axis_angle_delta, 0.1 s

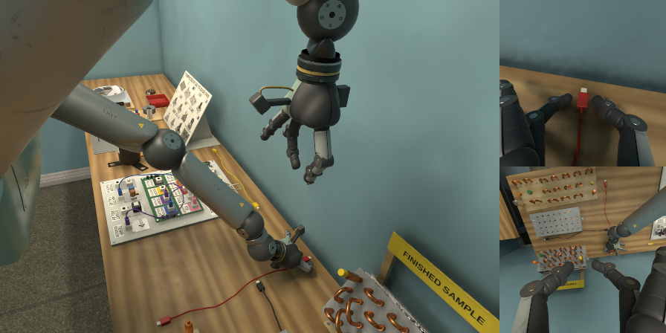R 537 -147 523, 0 0 -100, 0 100 0, 27, tips 0 -23 145, 23 103 129, 0 21 147, -23 103 129. L 741 66 16, 75 17 -64, 19 -98 -3, 29, tips 0 23 144, 23 -102 130, 0 -24 147, -23 -103 129. Base. Camera 268 -537 807, 34 78 -53, 92 -38 5

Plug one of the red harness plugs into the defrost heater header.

right position: 0.1 0.0 0.0; rotation: -0.69 0.70 0.17 0.1; gripper: 2.7; thumb: 0.0 0.0 0.0; index: 0.0 0.0 0.0; middle: 0.0 0.0 0.0; ring: 0.0 0.0 0.0
left position: -0.3 0.3 -0.7; rotation: 0.63 0.78 -0.01 1.2; gripper: 2.8; thumb: 0.0 0.0 0.2; index: 0.0 -0.1 -0.1; middle: 0.0 0.4 0.0; ring: 0.0 0.0 0.0
base: 0.0 0.0 0.0
